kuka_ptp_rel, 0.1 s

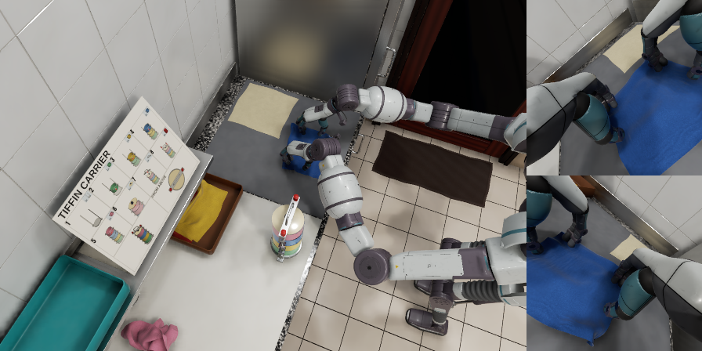R joints 68 31 -32 89 37 -75 17, 864 -220 25, 0 1 -100, 98 20 0, 51, tips 22 22 153, 30 93 154, 6 93 154. L joints 82 17 -56 83 29 -76 41, 865 -43 24, 0 0 -100, -98 19 0, 51, tips 21 -22 153, 30 -93 155, 6 -93 155. Torso joints 446. Base. Camera 629 892 1519, 20 -47 -86, -92 -39 0

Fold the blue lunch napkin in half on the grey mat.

R: PTP_REL {A1 -0.14, A2 -0.01, A3 -0.02, A4 0.07, A5 -0.10, A6 0.08, A7 0.06}
R: GRIP(50.1)
L: PTP_REL {A1 -0.15, A2 0.10, A3 -0.01, A4 0.19, A5 -0.08, A6 0.02, A7 0.07}
L: GRIP(50.3)
